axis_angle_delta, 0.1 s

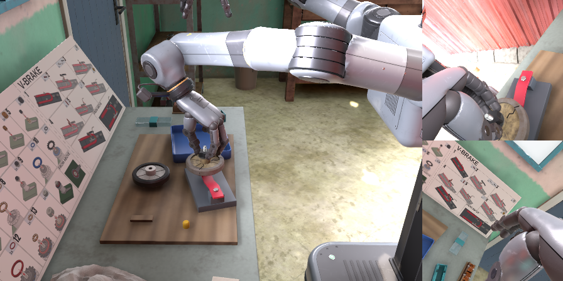R 576 -192 332, 0 0 -100, 100 0 0, 96, tips 17 -13 122, 29 106 123, 6 107 125, -18 107 121. L 572 151 97, 0 1 -100, 93 -36 0, 17, tips 12 -29 123, 25 -60 124, 6 -64 124, -13 -42 57. Camera 522 952 581, 4 -87 -49, -100 -3 -1

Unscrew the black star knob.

right position: -0.1 -0.1 0.0
left position: -0.2 -0.1 0.0; rotation: -0.02 0.00 1.00 18.8; gripper: 0.2; thumb: 1.1 -4.0 -1.9; index: -0.1 1.7 -0.7; middle: 0.0 2.1 -1.0; ring: 0.0 0.0 0.0
